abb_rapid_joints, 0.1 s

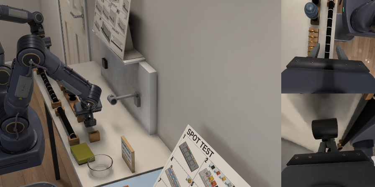R joints 4 16 -7 121 28 51 -121, 359 -142 55, -1 64 -77, -100 -1 0, 13. L joints -8 -10 -37 112 -2 78 63, 271 332 145, 0 -42 -91, -100 -1 1, 55. Torso joints 405. Base. Camera 32 -1609 954, 33 82 -47, 92 -38 -2
T_ROB_R: MoveAbsJ [4.2,16.1,-6.9,121.4,27.9,50.5,-120.7], vmax, fine, tool0;
T_ROB_R: g_MoveTo 13.4;
T_ROB_L: MoveAbsJ [-8.5,-10.4,-37.3,112.5,-1.9,78.1,63.0], vmax, fine, tool0;
T_ROB_L: g_MoveTo 55.4;
Set_torso [405.4];
Set_base [0.0,0.0,0.0];

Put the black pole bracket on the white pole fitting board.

T_ROB_R: MoveAbsJ [3.7,15.0,-6.9,121.0,27.3,51.6,-119.4], vmax, fine, tool0;
T_ROB_R: g_MoveTo 0.3;
Set_base [0.1,0.0,0.0];
